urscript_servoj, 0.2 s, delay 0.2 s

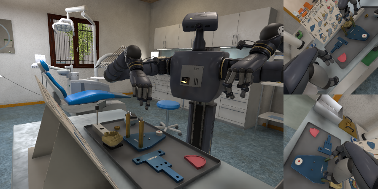R joints 77 31 -63 105 78 -76 9, 508 -18 156, 0 0 -100, 48 88 0, 24, tips 15 20 124, 15 74 125, 6 44 74, -10 40 66, -22 39 60. L joints 95 87 -66 133 98 -75 19, 390 280 227, 0 0 -100, -86 50 0, 40, tips 15 -19 125, 24 -74 125, 6 -75 125, -9 -40 66, -22 -39 59. Torso joints 654. Camera 1031 389 330, -76 -61 -20, -63 77 3
servoj([1.3406, 0.5439, -1.1017, 1.8390, 1.3656, -1.3207, 0.1552]) # right
rq_move(192) # right
set_thumb([0.015, 0.020, 0.124]) # right
set_index([0.015, 0.074, 0.125]) # right
set_middle([0.006, 0.044, 0.074]) # right
set_ring([-0.010, 0.040, 0.066]) # right
set_little([-0.022, 0.039, 0.060]) # right
servoj([1.6603, 1.5108, -1.1562, 2.3147, 1.7174, -1.3162, 0.3309]) # left
rq_move(148) # left
set_thumb([0.015, -0.019, 0.125]) # left
set_index([0.024, -0.074, 0.125]) # left
set_middle([0.006, -0.075, 0.125]) # left
set_ring([-0.009, -0.040, 0.066]) # left
set_little([-0.022, -0.039, 0.059]) # left
set_torso([0.654])

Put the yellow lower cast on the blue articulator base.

servoj([1.3449, 0.4559, -1.0406, 1.3616, 1.6751, -1.4290, -0.6697]) # right
rq_move(193) # right
set_thumb([0.015, 0.019, 0.124]) # right
set_index([0.015, 0.073, 0.125]) # right
set_middle([0.006, 0.044, 0.073]) # right
set_ring([-0.010, 0.040, 0.065]) # right
set_little([-0.021, 0.039, 0.060]) # right
rq_move(150) # left
set_middle([0.006, -0.074, 0.126]) # left
